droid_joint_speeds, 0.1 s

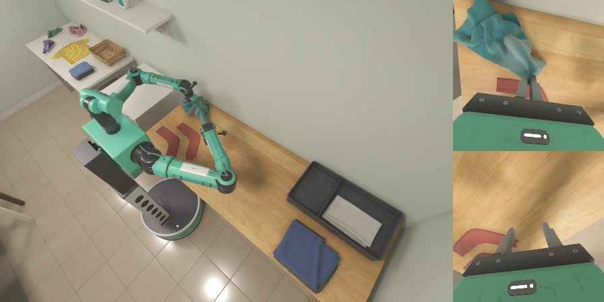R joints 79 67 -88 129 -98 87 -89, 437 -300 210, 0 -1 -100, -50 -87 1, 60. L joints 88 27 -93 95 77 -82 69, 636 72 231, 19 -1 -98, 0 -100 1, 6. Torso joints 717. Base. Camera -30 -962 1415, 35 40 -84, 66 -75 -8

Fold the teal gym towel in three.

[0.00, 0.00, 0.00, 0.00, 0.00, 0.00, 0.00, 0.45, 0.19, -0.15, 0.15, 0.00, 0.06, -0.20, 0.12, 0.93, 0.000, 0.000, 0.000, 0.00]
